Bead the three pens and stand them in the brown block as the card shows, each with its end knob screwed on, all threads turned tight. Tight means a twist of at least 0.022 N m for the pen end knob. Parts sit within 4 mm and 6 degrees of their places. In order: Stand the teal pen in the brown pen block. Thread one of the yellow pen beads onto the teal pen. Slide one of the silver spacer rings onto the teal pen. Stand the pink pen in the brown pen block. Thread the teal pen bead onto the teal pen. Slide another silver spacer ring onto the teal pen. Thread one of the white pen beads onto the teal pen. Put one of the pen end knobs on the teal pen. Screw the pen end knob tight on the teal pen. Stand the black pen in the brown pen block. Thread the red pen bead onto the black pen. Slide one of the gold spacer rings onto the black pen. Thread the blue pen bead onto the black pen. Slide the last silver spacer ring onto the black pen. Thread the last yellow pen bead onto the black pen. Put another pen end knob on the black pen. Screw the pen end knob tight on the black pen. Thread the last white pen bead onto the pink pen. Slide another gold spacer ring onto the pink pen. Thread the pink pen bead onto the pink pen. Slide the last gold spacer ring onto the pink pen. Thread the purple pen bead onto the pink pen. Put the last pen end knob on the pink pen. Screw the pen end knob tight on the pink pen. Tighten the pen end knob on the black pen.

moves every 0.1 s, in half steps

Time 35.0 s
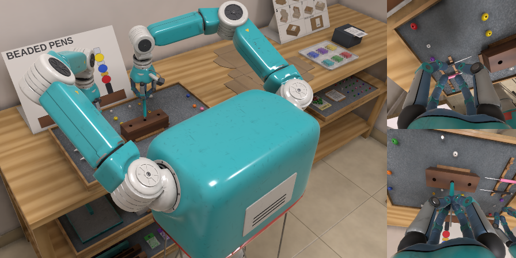C540 R467687511500600503400500500000t500495623i505500622m500506623r493500623e537624530 L423698498500600500553500585024t500519623i519500623m500482623r481500623e424621430

R501506498
R501506498
R501508498
R501508498i492500496m501491495
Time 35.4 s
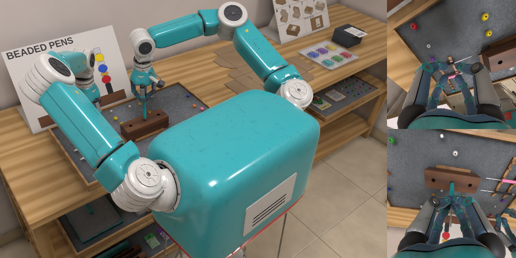C540 R467690511499600503400499500000t500495623i505500622m500506623r493500623e537625530 L423698498500600500553500585024t500519623i519500623m500482623r481500623e424621430

R501508498
R501508498
R503508500
R503508500
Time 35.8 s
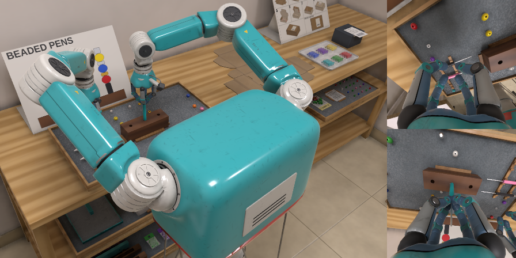C540 R467692511499600503400499500000t500495623i505500623m500506623r494500623e537626531 L423699498500600500553500585024t500519623i519500623m500482623r481500623e424621430

R501508498
R501508498
R501506498
R501506498
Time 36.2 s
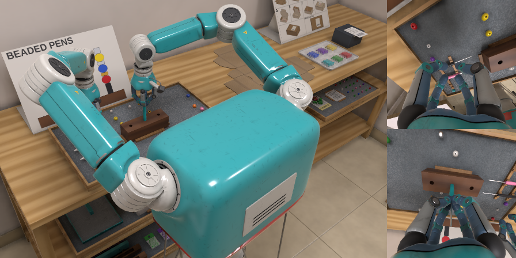C540 R467694511499600503400499500000t500495623i505500623m500506623r494500623e536627531 L423699498500600500553500585024t500519623i519500623m500482623r481500623e424621430

R501508498
R501510498
R501508498
R501508498i491501494m501491495
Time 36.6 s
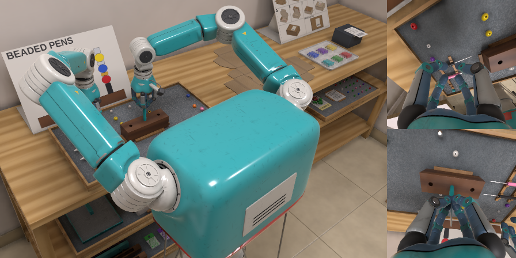C540 R467697511499600503400499500000t500495623i505500623m500506623r494500623e536629532 L423699498500600500553500585024t500519623i519500623m500482623r481500623e424621430

R501508498
R503508500
R501506498
R501506498
